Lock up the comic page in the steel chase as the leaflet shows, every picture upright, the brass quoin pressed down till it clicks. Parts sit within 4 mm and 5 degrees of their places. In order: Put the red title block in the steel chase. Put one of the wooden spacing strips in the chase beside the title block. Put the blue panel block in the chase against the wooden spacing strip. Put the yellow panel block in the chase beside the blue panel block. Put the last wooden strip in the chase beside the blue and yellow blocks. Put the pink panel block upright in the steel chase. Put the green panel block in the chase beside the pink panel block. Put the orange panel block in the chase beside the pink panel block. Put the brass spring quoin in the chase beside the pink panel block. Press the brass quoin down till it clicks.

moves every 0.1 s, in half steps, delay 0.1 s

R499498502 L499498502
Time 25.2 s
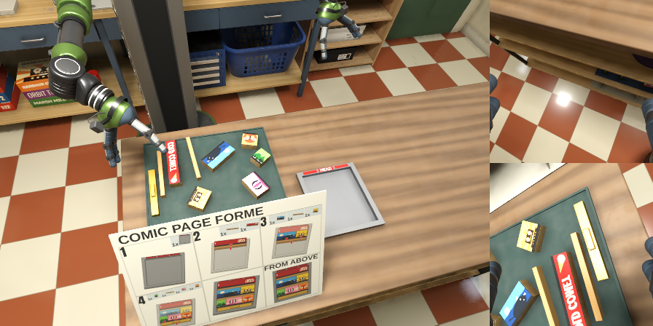C556 R440661366534583456407537499126t500425646i512574647m488574647e387607473 L595661492551578463420527447126t500575645i512426647m488426647e494606520

R499504502 L499504502
R499520502e500518500 L497518501e500518500
R499538502e500536500 L497536501e500536500
R497548501e500550500 L497548501e500550500
R497546501e500552500 L499546502e500552500
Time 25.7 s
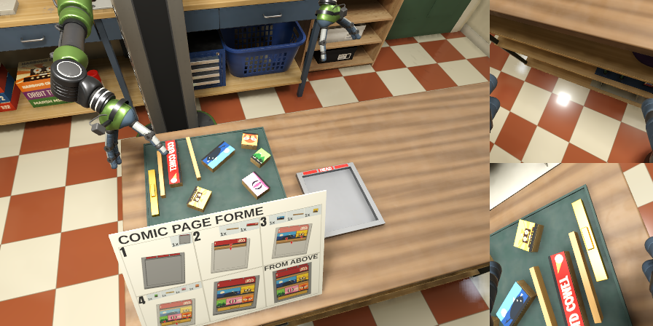C556 R440664366534583456407537499126t500425646i512574647m488574647e387609473 L594664492551578463420527447126t500575645i512426647m488426647e494609520

R497534501e500542500 L499534502e500542500
hold
hold
hold
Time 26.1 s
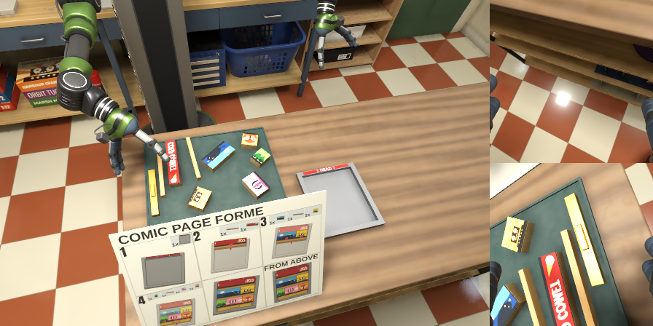C556 R440670366534583456407537499126t500425646i512574647m488574647e387617473 L595671492551578463420527447126t500575645i512426647m488426647e494616520

hold
hold
hold
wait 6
R500492507496502499500 L502498482503498509500t500497500i500503500m500503500
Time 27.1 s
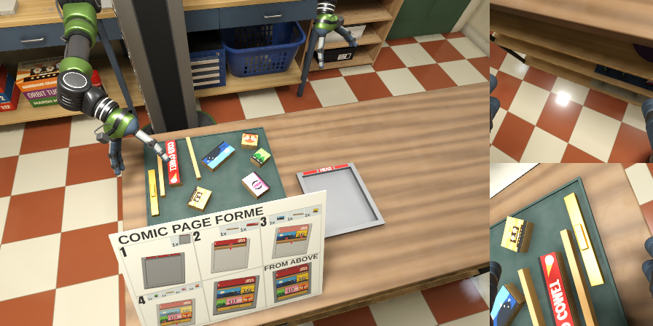C556 R440671366534583456407537499126t500425646i512574647m488574647e387617473 L595671492551578463420527447126t500575645i512426647m488426647e494616520

R499486512494506498500 L508496460509494523500t500489500i500511500m500511500
R501482516491508499500 L516490426516488540500t500488500i500512500m500512500
R501478516489508498500 L518480399524484550500t500489500i500511500m500511500
R502472518488510497500 L519462370532478553500t500489500i500511500m500511500
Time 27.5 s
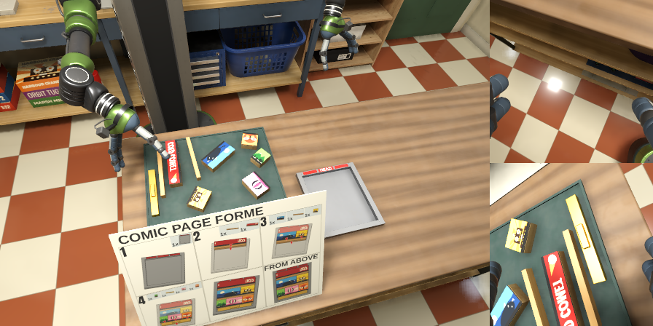C556 R441669367533581452407538500126t500425646i512574647m488574647e387616476 L596670484539587471419518445110t500564646i512437647m488437647e500616519

R500464522486512495500 L516448353535472548500t500489500i500511500m500511500
R497460525486514495500 L515436343531466536500t500489500i500511500m500511500
R494456527483514496500 L516432342523460520500t500489500i500511500m500511500
R491450528483514496500 L518430343513458509500t500489496i500511495m500511495
